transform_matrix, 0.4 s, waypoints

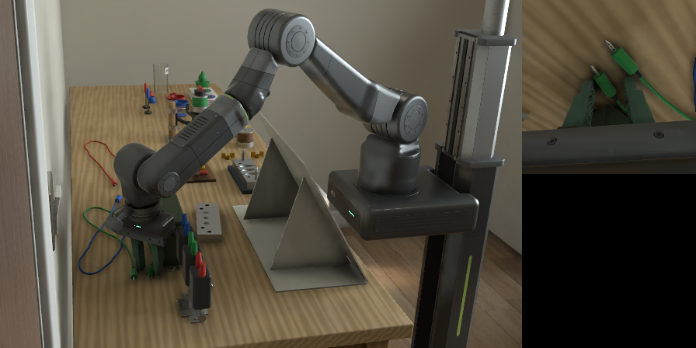R 667 210 15, -8 -9 -99, 77 -64 0, 32. Base. Camera 787 1459 692, -25 -90 -36, -97 25 4
matrix: 0.638 0.766 -0.080 0.667 0.760 -0.643 -0.093 0.210 -0.122 -0.001 -0.993 0.015; gripper: 0.032
base: 0.000 0.000 0.000

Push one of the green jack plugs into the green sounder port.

matrix: 0.637 0.767 -0.078 0.667 0.761 -0.641 -0.100 0.210 -0.127 0.005 -0.992 0.010; gripper: 0.000
base: 0.000 0.000 -0.001
